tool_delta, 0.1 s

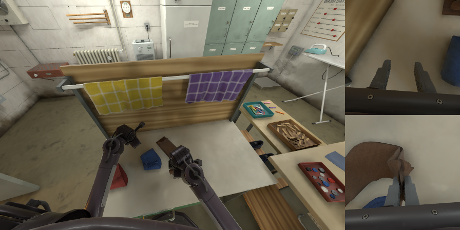R 25 638 229, -2 99 11, 3 11 -99, 7. L -233 627 401, -8 91 40, 66 34 -66, 40. Base. Head 9 45. Camera 1525, 0 70 71, 100 0 0

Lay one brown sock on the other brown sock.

R500477493504500489499 L492495499500500500500 B500500500
